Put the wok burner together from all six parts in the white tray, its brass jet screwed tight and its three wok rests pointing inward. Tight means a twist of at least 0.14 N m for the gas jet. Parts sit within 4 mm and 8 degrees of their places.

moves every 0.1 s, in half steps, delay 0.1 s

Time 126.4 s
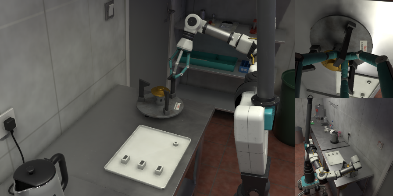C530 R536686626469591471566498425005t500484698i505503698m497503697e638646615

hold
hold
R502508496
R502518496
R502524496
R500520497t499515495i485487492m515490493
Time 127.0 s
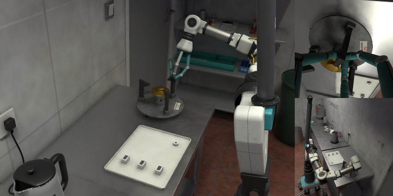C530 R536689626469591471566498425005t500484698i505503698m497503697e639646615

R500512497t500505499i495496498m505497498
Rt500499500i501500500m499500500
Rt500499500i501501500m499501500
Rt500499500i501501500m499501500
Rt500499500i502501500m498501500
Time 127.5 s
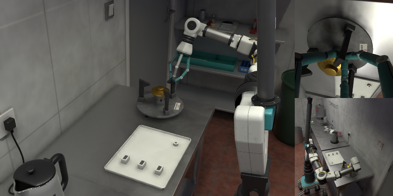C530 R536691626469591471566498425011t500481699i507505698m495505697e639647614

Rt500497500i503501500m497501500
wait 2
Rt500501500i506503501m494503501
Ri507504501m492503502
Ri507504501m492503502
Rt500501501
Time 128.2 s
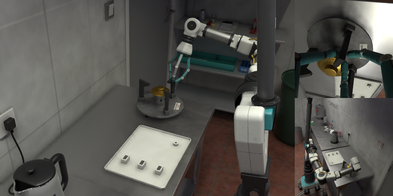C530 R536691626469591471566498425023t500480699i515508699m486509699e639647614

Rt500500501
Rm499501500
hold
R500496497t500498500i502502500m497502500
R500484497t500492500i507504500m493504500
R502470496t500487500i512507500m488506500
R506446491507500500500t500488500i511506500m489506500
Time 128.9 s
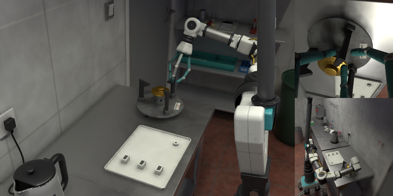C530 R536689626469591471566498425043t500472700i524514699m476514700e639646615

R510428483514502499500
R516416468526504498500
R524418455533506498500
R533426443540506497500
R536432438540506497500
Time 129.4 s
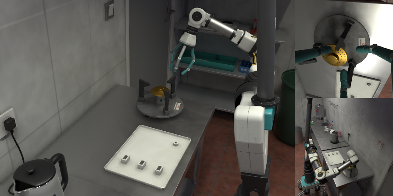C530 R540674621469595490563512424058t500465700i531518699m469518700e640645614

R538436434543506498500
R539440431542506499500
R541444430542506499500
R539448431539506496500
R531462445530504497500
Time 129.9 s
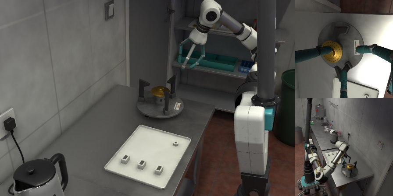C530 R548662609471593522560536428058t500465700i531518699m469518700e640643614

R520476460520502497500
R517490475512502499500
R513492480509502498500
R510494480509502498500
R511492477510500500500e502494499
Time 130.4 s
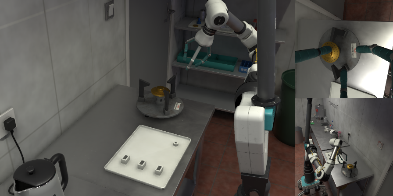C530 R552658604472590533559544432058t500465700i531518699m469518700e637641615

R512494479510502500500e505496496
R513498480510502500500e509498496
R511504484e509502496
R504504489e512504496
Re512504496
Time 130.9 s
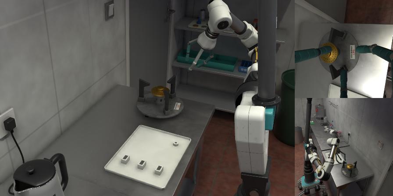C530 R554659601473588539558548434058t500465700i531518699m469518700e636640615

Re512504496
Re512504496
Re510504497
Re510504497
hold
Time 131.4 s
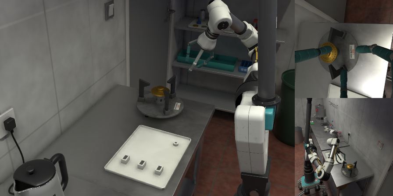C530 R554659601473588539558547434058t500465700i531518699m469518700e636640615

hold
hold
hold
hold
hold
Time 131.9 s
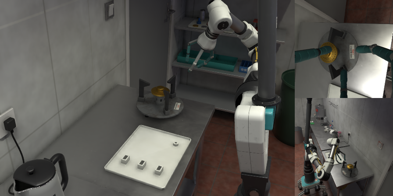C530 R554659601473588539558547434058t500465700i531518699m469518700e636640615

hold
hold
hold
hold
hold
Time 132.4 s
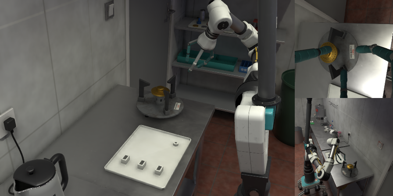C530 R554659601473588539558547434058t500465700i531518699m469518700e636640615

done
